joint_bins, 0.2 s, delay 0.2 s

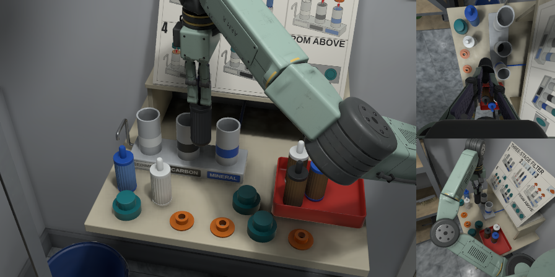R joints -62 119 69 85 61 111 138, 691 95 258, -1 0 -100, 13 -99 0, 12. Torso joints 558. Base. Camera 398 799 791, 28 -71 -65, -93 -38 1

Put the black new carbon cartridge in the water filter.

143 127 135 117 132 127 127 20 128 128 128 128
